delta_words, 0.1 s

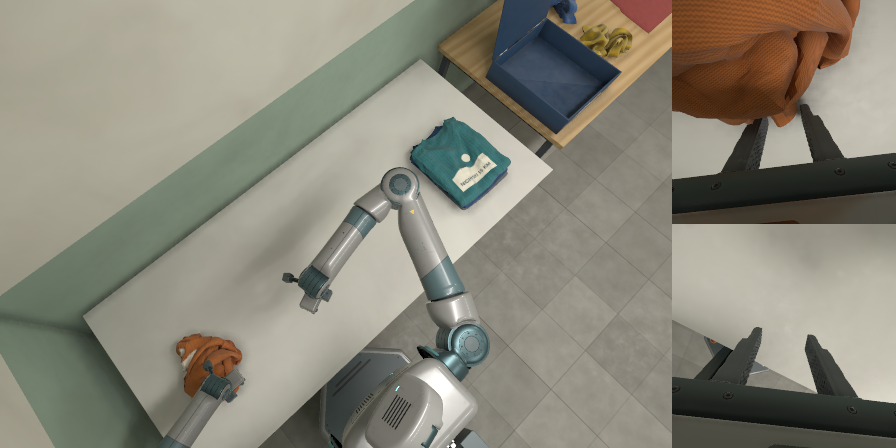R -64 1364 246, 0 100 0, 44 0 90, 62. L -371 1604 -28, 0 100 0, 74 0 68, 46. Base. Camera 2425, -1 94 35, 100 1 0

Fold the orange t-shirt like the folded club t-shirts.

R right 0 L left 1 down 2 tipaway 0 B500500500
